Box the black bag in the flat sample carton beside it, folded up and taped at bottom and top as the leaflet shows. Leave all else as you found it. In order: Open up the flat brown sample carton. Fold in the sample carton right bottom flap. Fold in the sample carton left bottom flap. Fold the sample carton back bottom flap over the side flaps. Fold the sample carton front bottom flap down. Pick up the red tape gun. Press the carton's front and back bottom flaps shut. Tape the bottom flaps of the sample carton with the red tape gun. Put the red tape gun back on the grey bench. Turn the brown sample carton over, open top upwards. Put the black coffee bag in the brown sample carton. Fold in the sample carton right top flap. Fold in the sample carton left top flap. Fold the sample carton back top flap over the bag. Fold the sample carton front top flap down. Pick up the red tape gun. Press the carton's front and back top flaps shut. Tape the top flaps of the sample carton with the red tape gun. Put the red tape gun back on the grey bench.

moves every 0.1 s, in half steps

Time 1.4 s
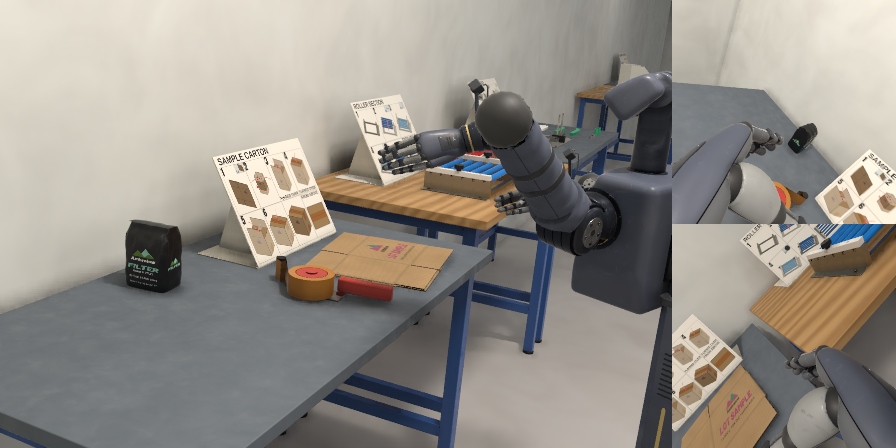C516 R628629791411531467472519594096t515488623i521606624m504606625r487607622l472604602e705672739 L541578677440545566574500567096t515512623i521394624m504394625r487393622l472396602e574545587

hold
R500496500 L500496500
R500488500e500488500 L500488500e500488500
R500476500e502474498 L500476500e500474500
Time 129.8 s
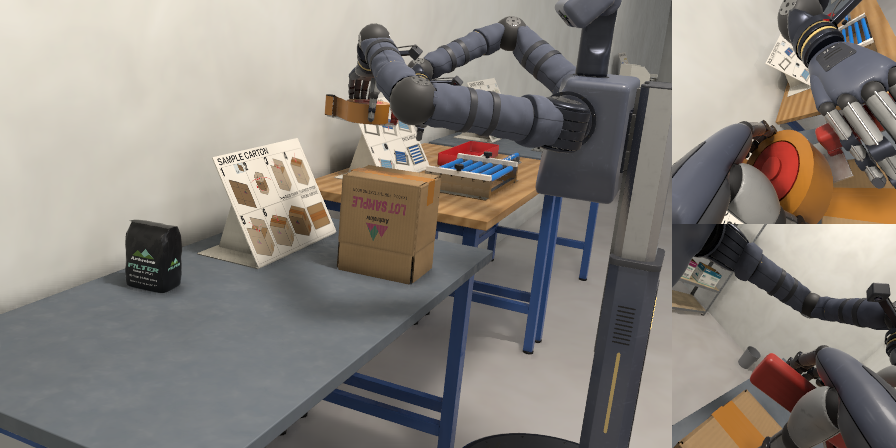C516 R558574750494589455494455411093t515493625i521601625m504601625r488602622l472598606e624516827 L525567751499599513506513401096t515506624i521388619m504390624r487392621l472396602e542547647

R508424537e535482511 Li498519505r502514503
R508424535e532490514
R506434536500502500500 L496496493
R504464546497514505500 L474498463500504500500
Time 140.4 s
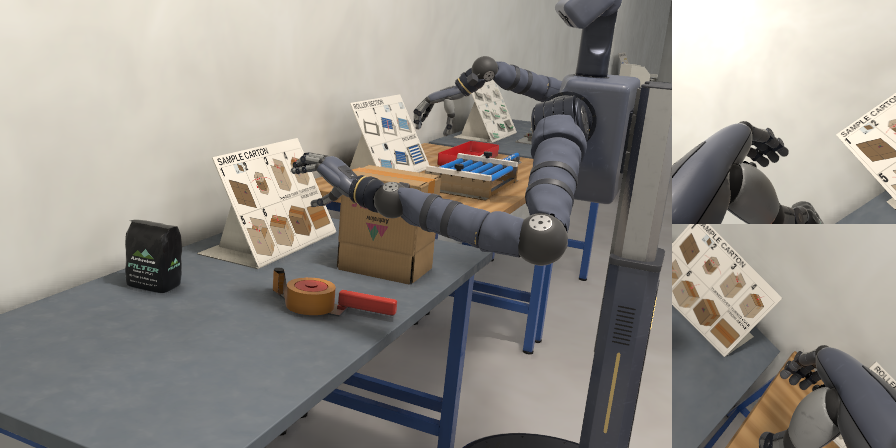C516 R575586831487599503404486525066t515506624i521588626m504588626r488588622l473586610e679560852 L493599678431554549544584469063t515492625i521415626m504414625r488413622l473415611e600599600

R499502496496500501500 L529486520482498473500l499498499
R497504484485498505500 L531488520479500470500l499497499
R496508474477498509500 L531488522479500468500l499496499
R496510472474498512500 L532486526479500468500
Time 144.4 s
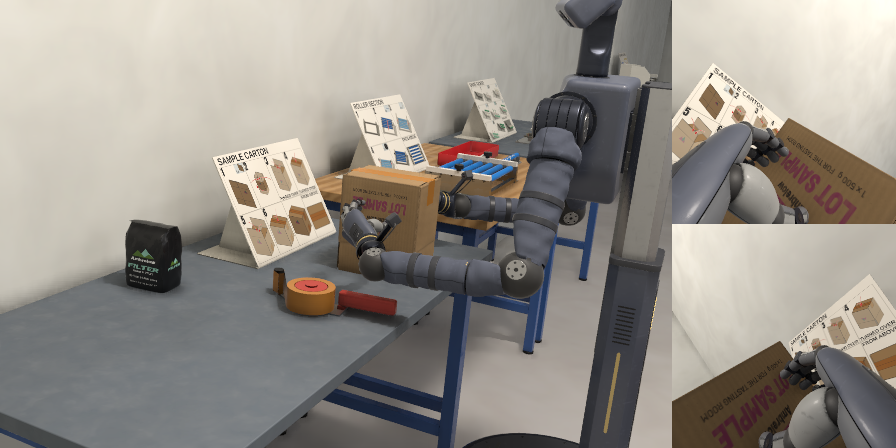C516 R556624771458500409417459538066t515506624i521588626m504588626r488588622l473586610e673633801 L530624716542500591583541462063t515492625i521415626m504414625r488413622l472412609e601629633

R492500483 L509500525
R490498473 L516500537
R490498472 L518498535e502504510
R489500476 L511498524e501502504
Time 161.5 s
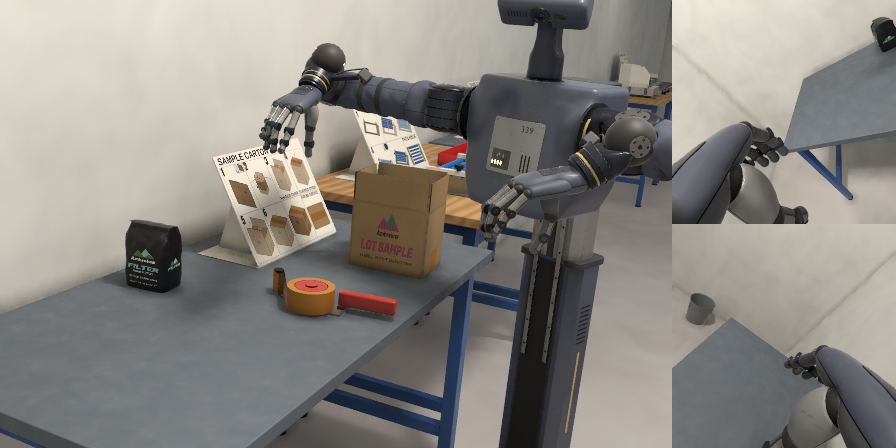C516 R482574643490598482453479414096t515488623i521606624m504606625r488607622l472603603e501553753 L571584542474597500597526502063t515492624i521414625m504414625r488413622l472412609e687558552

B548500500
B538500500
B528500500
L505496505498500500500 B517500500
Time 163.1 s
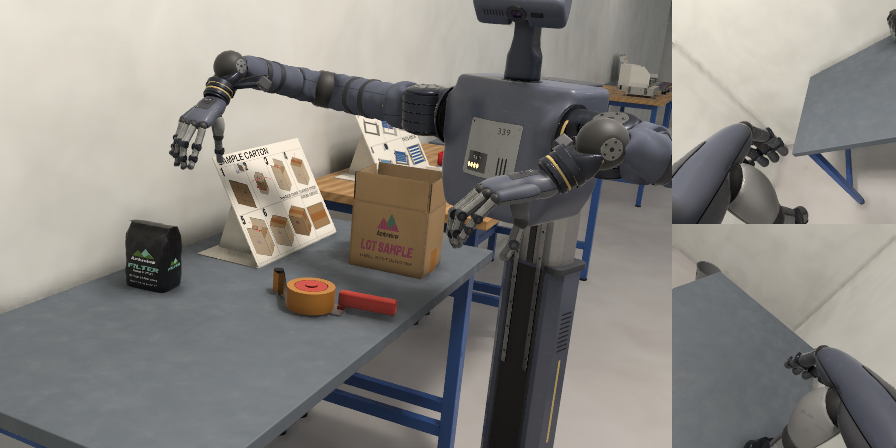C516 R434589672499600496457496410096t515488623i521606624m504606625r488607622l472603603e497555752 L559584532474597499597526502063t515492624i521414625m504414625r488413622l472412609e673558539

R432538566508498498500
R434552555506500499500
R436566547
R437576540
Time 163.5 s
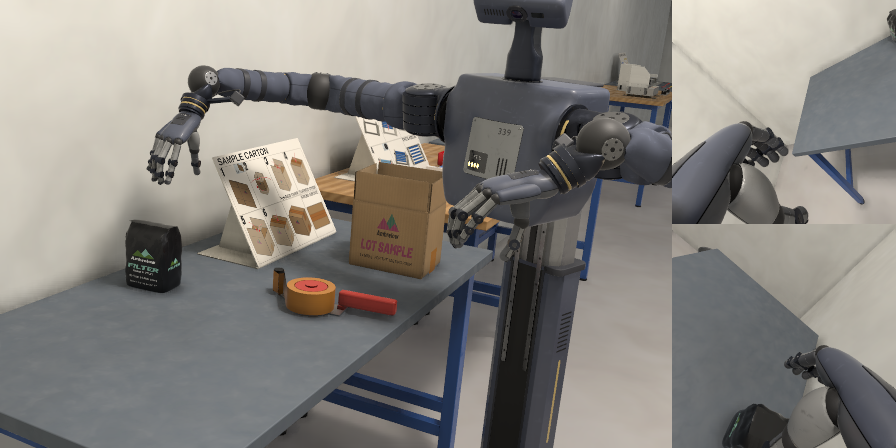C516 R419601684500600500458500409096t515488623i521606624m504606625r488607622l472603603e494556750 L559584532474597499597526502063t515492624i521414625m504414625r488413622l472412609e673558539

R439578538
R444572535500500502500
R466544522
hold
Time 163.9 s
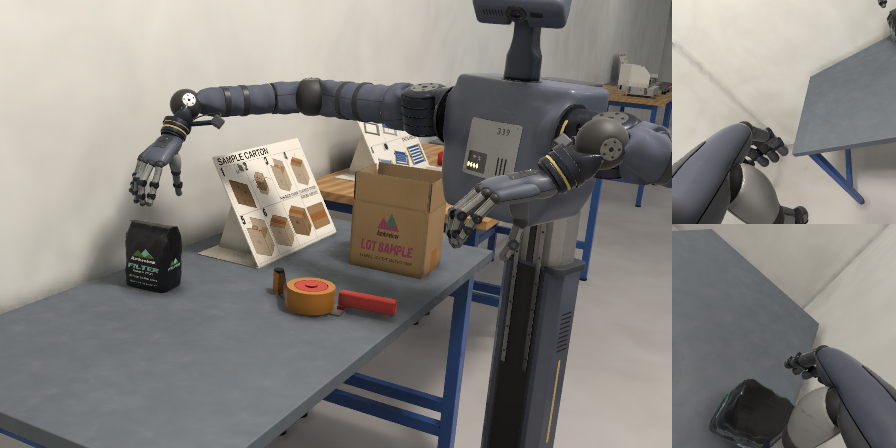C516 R409614690500600500458500409096t515488623i521606624m504606625r488607622l472603603e489559744 L559584532474597499597526502063t515492624i521414625m504414625r488413622l472412609e673558539

hold
R502498500
hold
R500504500
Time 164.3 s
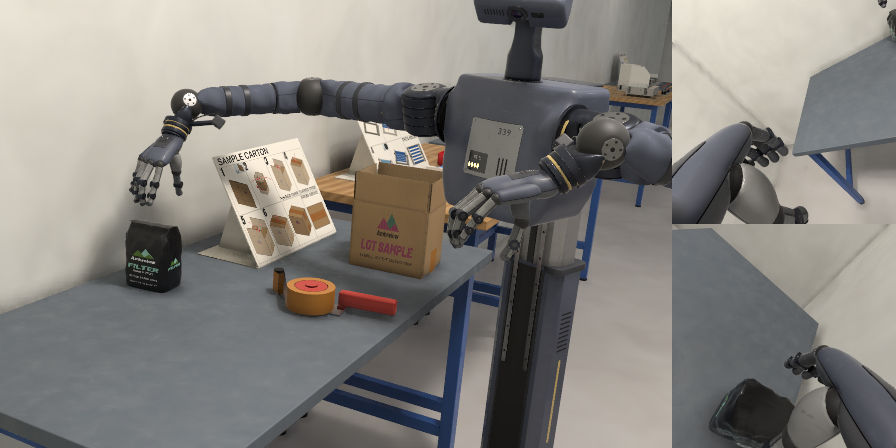C516 R410614690500600500458500409096t515488623i521606624m504606625r488607622l472603603e489559744 L559584532474597499597526502063t515492624i521414625m504414625r488413622l472412609e673558539

R497520497500498500500
R494536493500496500500e487504486
R492544491500496500500e486502483
R490542494500496500500
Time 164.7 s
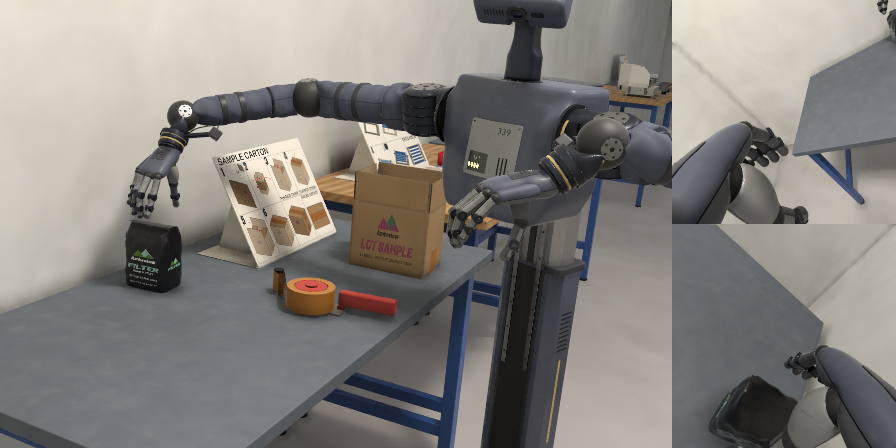C516 R408622688500600500460500408096t515488623i521606624m504606625r488607622l472603603e487560742 L559584532474597499597526502063t515492624i521414625m504414625r488413622l472412609e673558539

R495544497
R500548500
R502546500
R502546500
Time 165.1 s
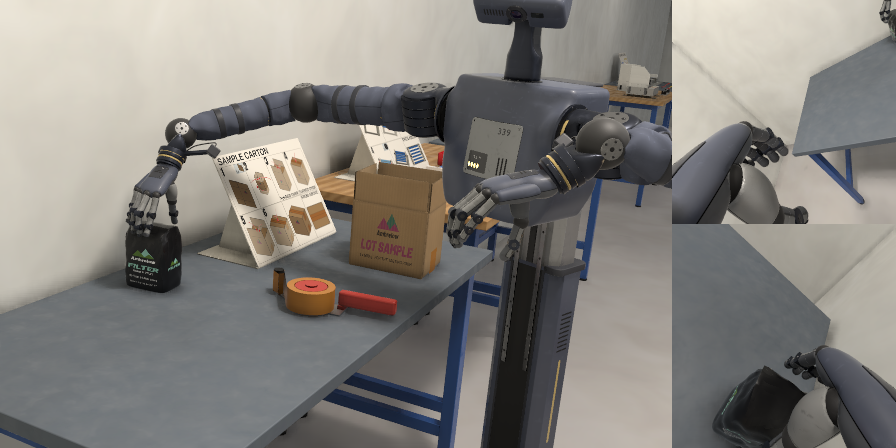C516 R408632688500600500461500408096t515488623i521606624m504606625r488607622l472603603e486563739 L559584532474597499597526502063t515492624i521414625m504414625r488413622l472412609e673558539

R500546500
R500542500
R500526500
hold
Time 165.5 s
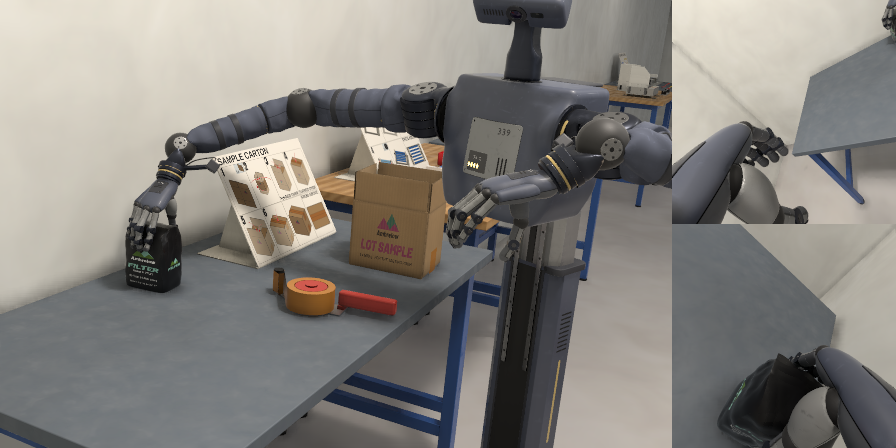C516 R408640688500600500461500408096t515488623i521606624m504606625r488607622l472603603e485566737 L559584532474597499597526502063t515492624i521414625m504414625r488413622l472412609e673558539

hold
hold
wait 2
R500500498
hold
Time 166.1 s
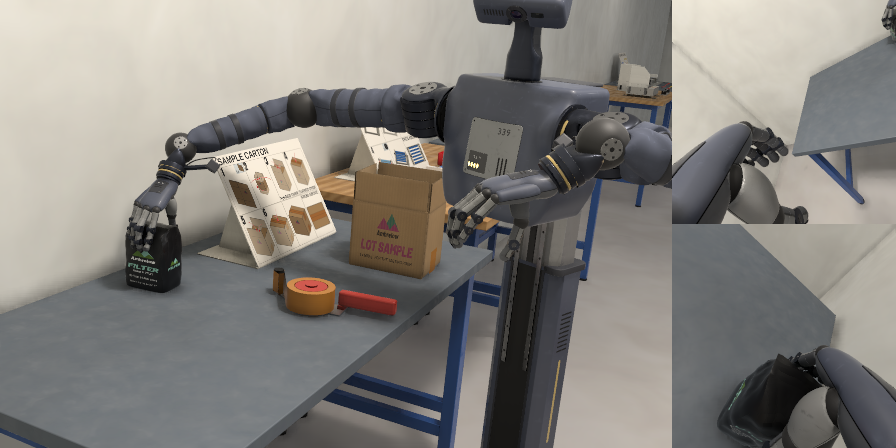C516 R408639688500600500461500408096t515488623i521606624m504606625r488607622l472603603e484566737 L559584532474597499597526502063t515492624i521414625m504414625r488413622l472412609e673558539

hold
hold
Rt500508501i500492501m500491500r500492500l500493504
Rt500511501i500488501m500488500r500488500l501490505
Rt500513501i500488501m500488500l501490505
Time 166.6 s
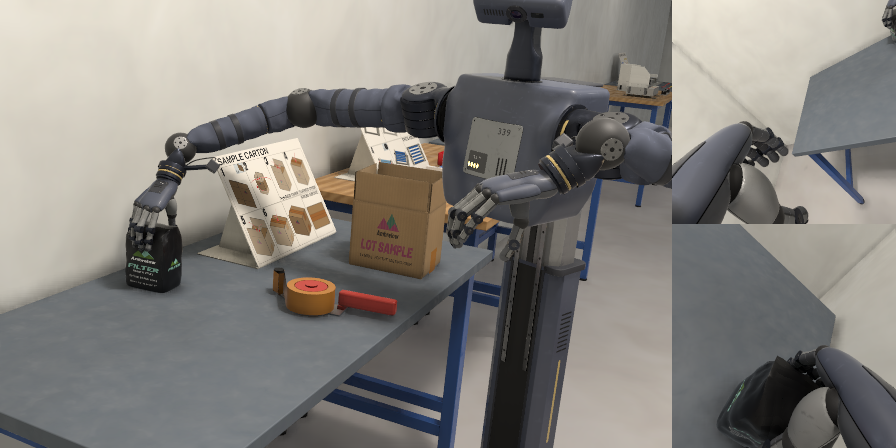C516 R408639688500600500461500408085t515497624i521596625m504597625r488597622l472595607e484566737 L559584532474597499597526502063t515492624i521414625m504414625r488413622l472412609e673558539

Rt500513500i500488500m500488500r500489500l500489503
Rt500513500i500488500m500488500r500489500l500489502
Rt500509500i500488500m500488500r500489500l500493501
Rt499501500i500488500m500488500r500489500l500494500
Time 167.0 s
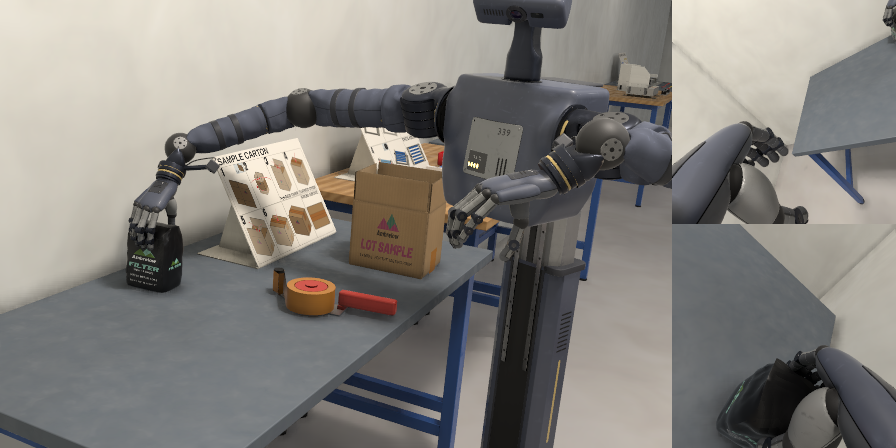C516 R408639688500600500461500408072t516500624i521587625m504587625r488587622l472586609e484566737 L559584531474597499597526502063t515492624i521414625m504414625r488413622l472412609e673558539

Rt499511501i500496500m500499500r500495500l500499500
Rt500530498i500488499m500495499
Rt502548493i500480498m500492498r500495499
Rt503550489i500476497m500489498l500499500
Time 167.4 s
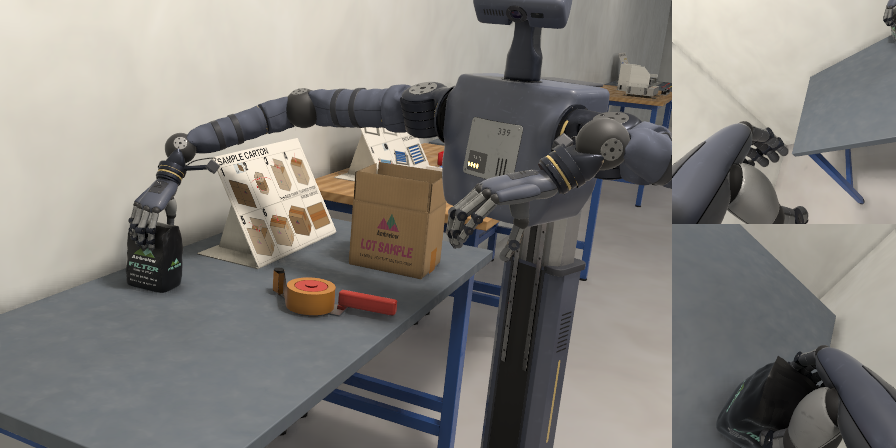C516 R408640688500600500461500408055t516513624i521583625m504584625r487585622l472586609e484566737 L559584532474597499597526502063t515492624i521414625m504414625r488413622l472412609e673558539

Rt503545487i500475496m500486498l500494500
Rt502541486i500474495m500485497r500494500l501491500
Rt501534490i500477496m500486498l501489500
Rt500526493i500481497m500488498l501496501
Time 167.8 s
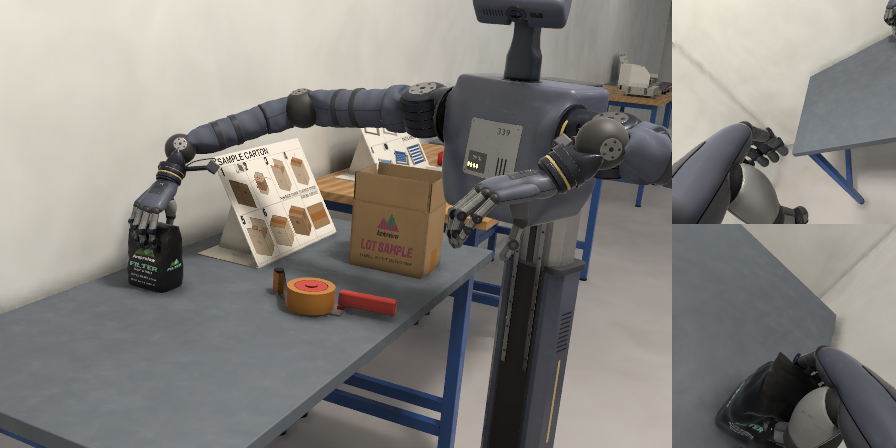C516 R408640688500600500461500408041t518521624i521577625m504578625r487581621l472580609e484566737 L559584532474597499597526502063t515492624i521414625m504414625r488413622l472412609e673558539

Rt499518496i500486498m500491499r500497500l500496501
R500494500t498514498i500489499m500493499
R500492500t498509499i500492500m500494500r500499500l500499500
Rt498509499i500493500m500495500
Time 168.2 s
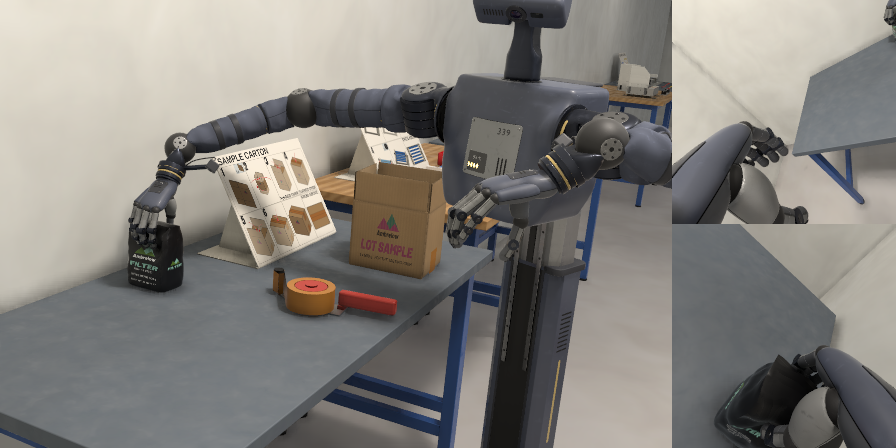C516 R408639688500600500461500408049t517514625i521577626m504578626r487581622l472581609e484566737 L559584532474597499597526502063t515492624i521414625m504414625r488413622l472412609e673558539

Rt498509499i500494499
R502496500t498510499i500494499m500495499
Rt498509499
R500494500t498511499
